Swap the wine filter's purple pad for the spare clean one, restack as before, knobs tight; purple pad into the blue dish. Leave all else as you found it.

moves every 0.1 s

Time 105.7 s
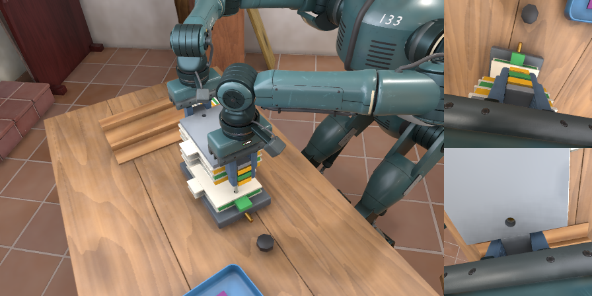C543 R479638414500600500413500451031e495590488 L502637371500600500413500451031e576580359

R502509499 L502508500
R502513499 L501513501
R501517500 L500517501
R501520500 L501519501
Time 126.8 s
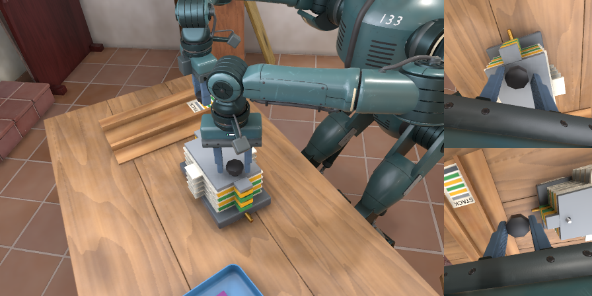C543 R480631433499600500546500411035e490590506 L498637378500600500400500502045e571582362

L500500500500443500500
L500500500499443500500e500491504
L500500500500446500500
L500500500500466500500
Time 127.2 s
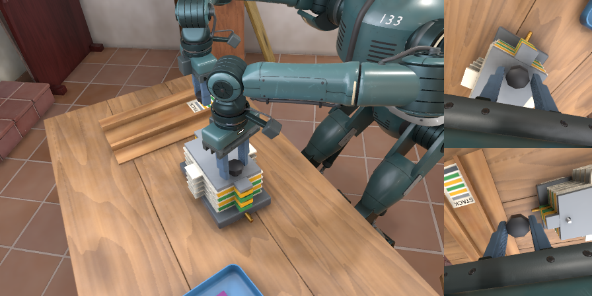C543 R480631433499600500546500411035e490590506 L498637378500600500437500422045e571579363

L500500500500487500500
L500500500
L500500500500500500460
L500500500500500500460
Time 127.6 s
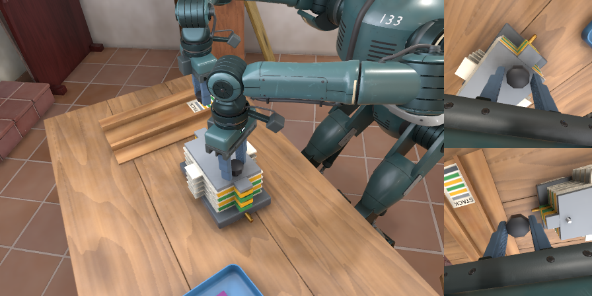C543 R480631433499600500546500411035e490590506 L498637378500600500447500415041e571579363

L500500500500500500460
hold
L500500499500504500500
L500500499500523500500
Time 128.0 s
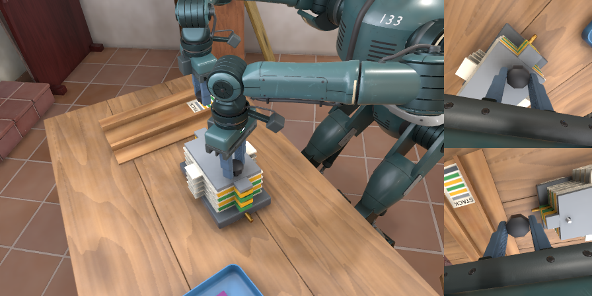C543 R480631433499600500546500411035e490590506 L498637378500600500445500416035e571579363

L500500499500544500500
L500500499500555500500
L500500499500558500500
L499500499500558500500
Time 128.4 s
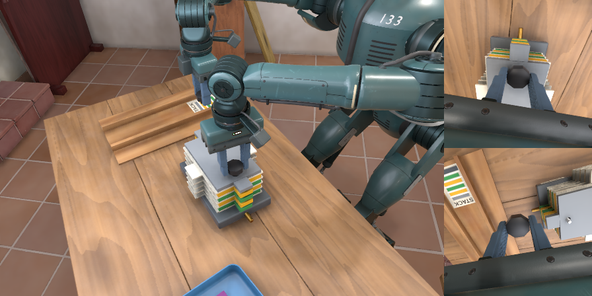C543 R480631433499600500546500411035e490590506 L498637378500600500407500462035e571582362

L499500499500558500500
L499500499500558500500
L498500499500558500500
L498500499500559500500
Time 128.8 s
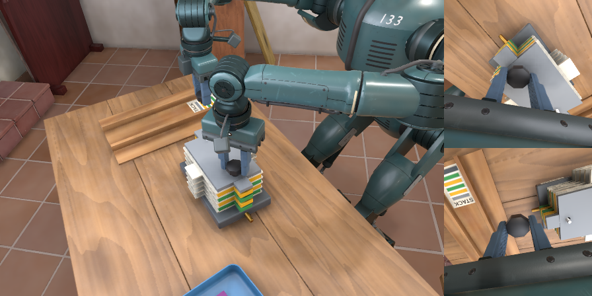C543 R480631433499600500546500411035e490590506 L499637378500600500409500543035e571584361

L498500499500559500500
L497500499500558500500e498501501
L497500499500558500500
L497500500500558500500
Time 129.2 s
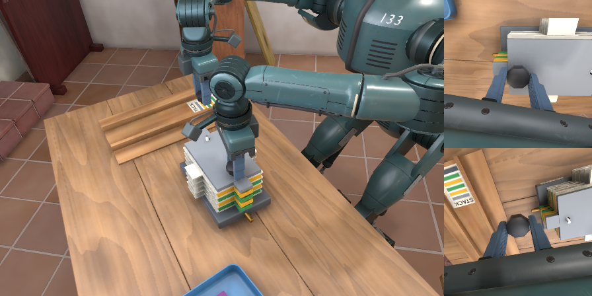C543 R480631433499600500546500411035e490590506 L499637378500600500481500598035e571586361

L497500500500558500500
L497500501499559500500
L497500501499559500500
L497500501500559500500
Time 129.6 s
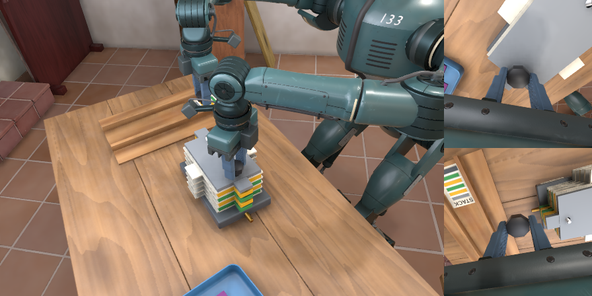C543 R480631433499600500546500411035e490590506 L499637378500600500560500580035e571588360

L497500502499558500500
L497500502499559500500
L497500502500559500500
L498500502500559500500
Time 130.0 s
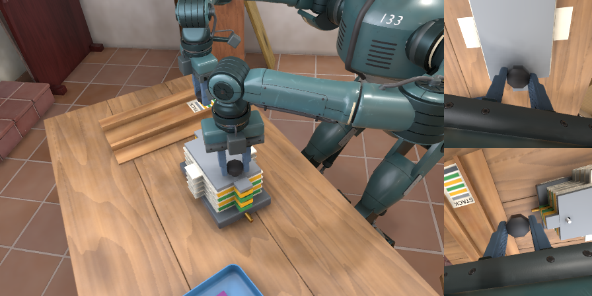C543 R480631433499600500546500411035e490590506 L499637378500600500600500510035e570590360

L498500502500558500500
L498500503500559500500
L499500502500559500500
L499500502500559500500
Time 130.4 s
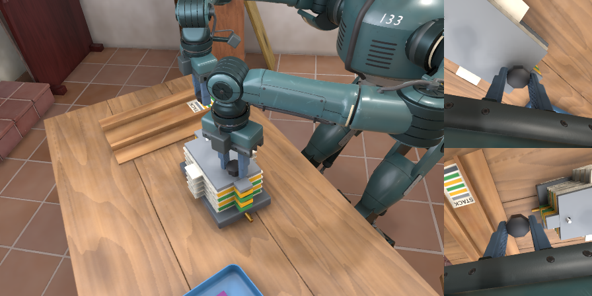C543 R480631433499600500546500411035e490590506 L498637378500600500581500441035e570591360

L499500502500559500500e500499501
L500500502500558500500
L500500502500553500500
L500500501500534500500
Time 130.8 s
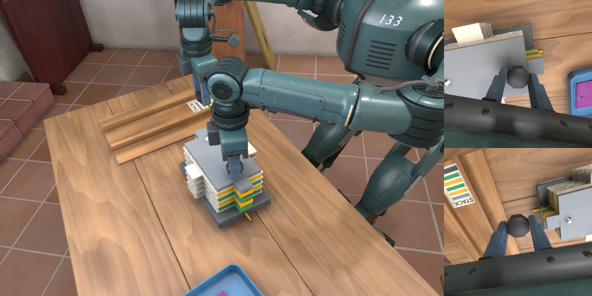C543 R480631433499600500546500411035e490590506 L498638378500600500502500400035e570591360

L500500501500514500500
hold
hold
L500500501500500500510
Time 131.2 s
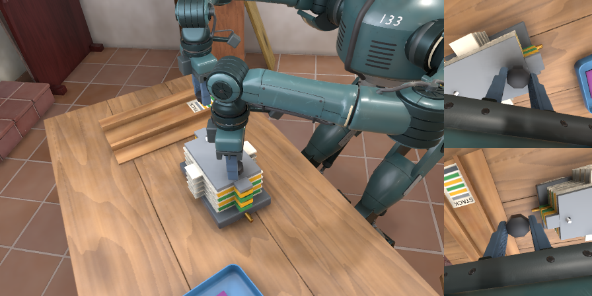C543 R480631433499600500546500411035e490590506 L498638378500600500490500401035e570591360

hold
hold
hold
L500500499500496500500
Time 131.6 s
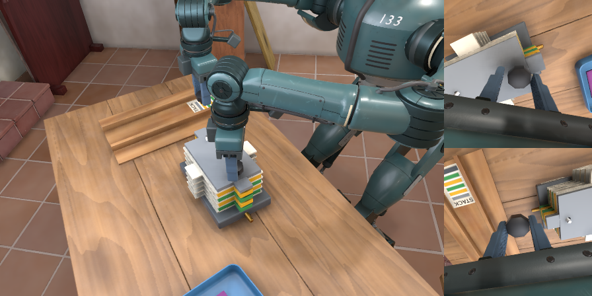C543 R480631433499600500546500411035e490590506 L498638378500600500490500401045e570591360

L500500499500477500500
L500500500500456500500
L500500500500445500500
L500500500500443500500
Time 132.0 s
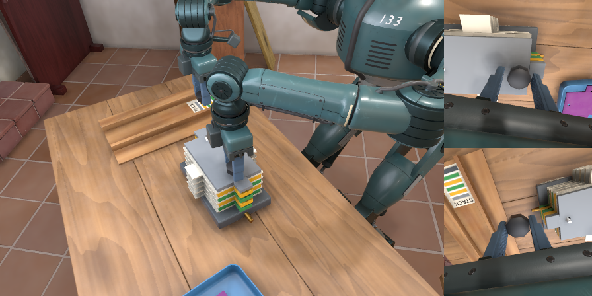C543 R480631433499600500546500411035e490590506 L498638378500600500541500409045e570591360

L500500500500442500500
L500500500500442500500
L500499500500443500500e502494500
L500499500500442500500
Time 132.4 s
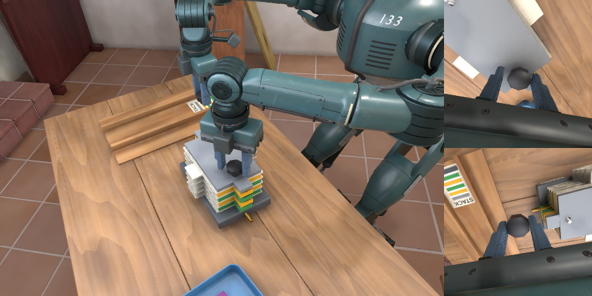C543 R480631433499600500546500411035e490590506 L498638378500600500591500459045e570590361

L500500500500442501500
L500501500499442500500
L500500499500443500500
L500499500500443500500
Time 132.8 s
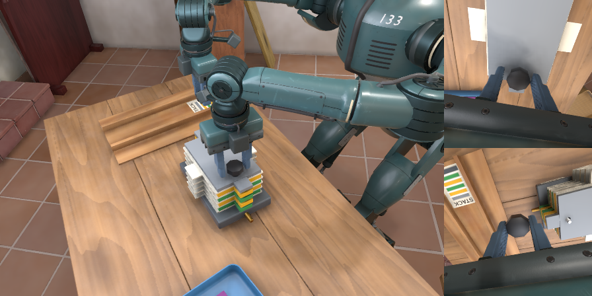C543 R480631433499600500546500411035e490590506 L498637378500600500587500549045e570589361

L500500500500442500500
L500500500500442500500
L500500500500442500500e501494501
L500500500500442500500
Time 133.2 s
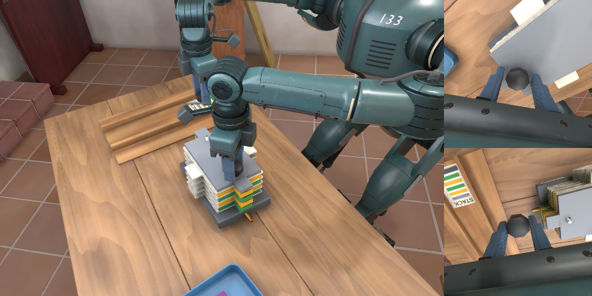C543 R480631433499600500546500411035e490590506 L498637378500600500522500597045e570587361

L500500500500442500500
L500500500500443500500
L500500500499443500500
L500500500499442500500
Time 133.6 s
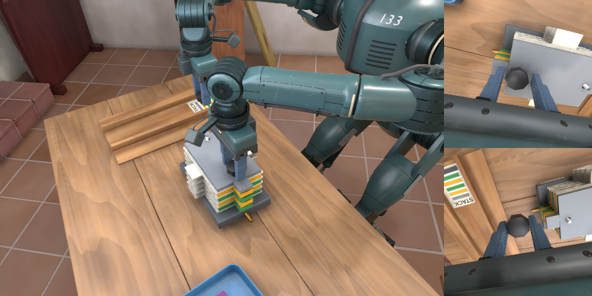C543 R480631433499600500546500411035e490590506 L498637378500600500443500582045e570585361

L500500500500442500500
L500500500500442500500e502492502
L500500500500442500500
L500499500500442500500
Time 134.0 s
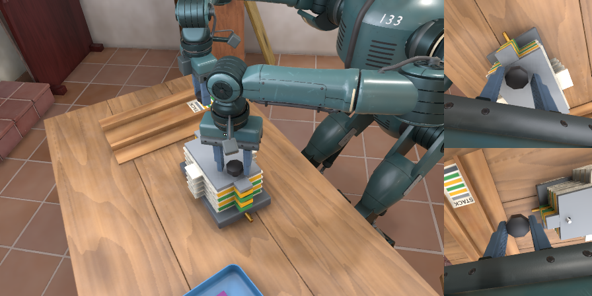C543 R480631433499600500546500411035e490590506 L498637378500600500403500523045e571583362

L501500500500443500500
L500500499499443500500
L500500500499443500500
L500500500500446500500
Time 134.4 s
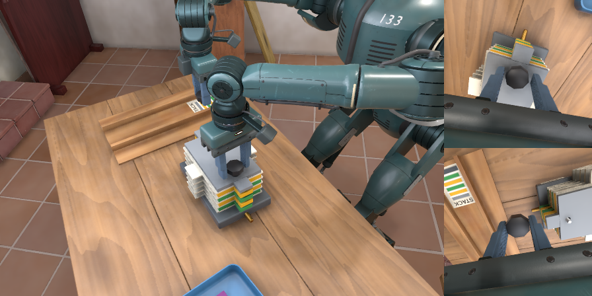C543 R480631433499600500546500411035e490590506 L498637378500600500417500444045e571581363

L500500500500466501500
L500500500500487500500
hold
L500500500500500500460
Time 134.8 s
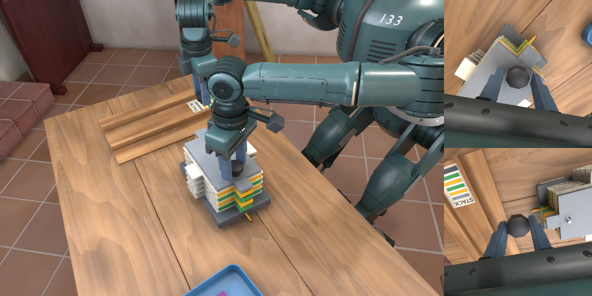C543 R480631433499600500546500411035e490590506 L498637378500600500447500415045e571580363

L500500500500500500460
L500500500500500500460
L500500500500500500464
L500500500500504500500
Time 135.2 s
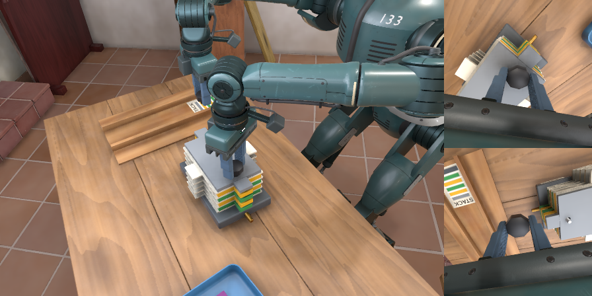C543 R480631433499600500546500411035e490590506 L498637378500600500447500415035e571580363

L500500500500523500500
L500500500500544500500
L499500500500555500500
L499500499500557500500
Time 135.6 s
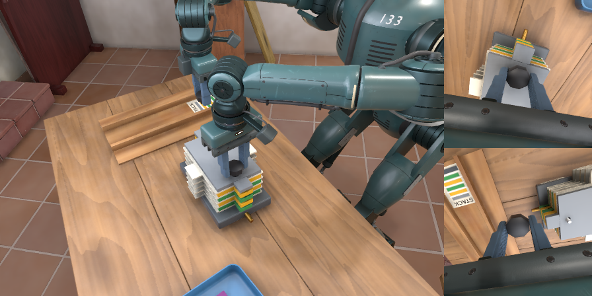C543 R480631433499600500546500411035e490590506 L498637378500600500412500453035e571582362

L499500499500557500500
L499500499500558500500
L499500499500558500500
L498500499500557500500e499502500
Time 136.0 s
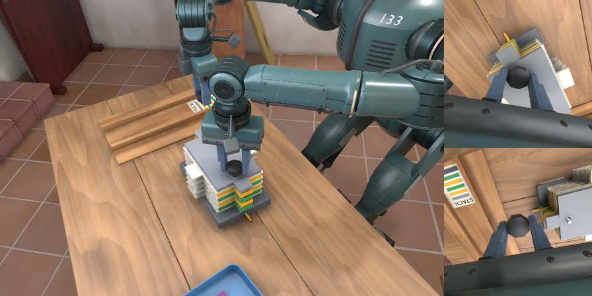C543 R480631433499600500546500411035e490590506 L499638378500600500406500534035e571584361

L498500499500557499500
L498500500500558499500
L498500500500558499500
L498500500500558499500
